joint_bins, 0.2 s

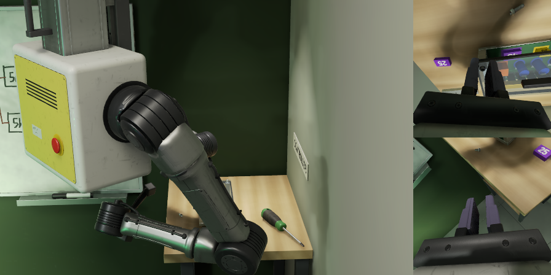R joints 31 13 -119 126 -39 -98 -81, 179 58 69, 75 42 -51, 36 -91 -22, 15. L joints 56 29 -90 114 57 -87 30, 375 67 67, 0 0 -100, 82 57 0, 15. Torso joints 456. Base. Camera -624 -1296 884, 56 75 -34, 80 -61 -2

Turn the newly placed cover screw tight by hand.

128 128 128 128 128 128 128 42 115 127 143 128 122 118 201 40 128 128 128 128
